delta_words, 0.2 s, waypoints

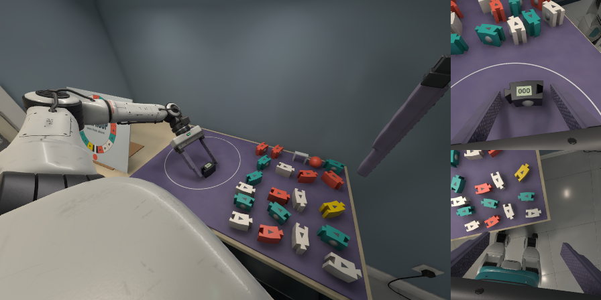R 245 150 94, 0 100 0, 70 0 -72, 128. L -73 452 425, 54 72 -43, -62 0 -78, 88. Base. Head 46 40. Camera 486, 0 64 76, 100 0 0

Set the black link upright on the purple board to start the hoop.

R right 0 L up 15 tipaway 5 ccw 3 tipleft 7 B500500500
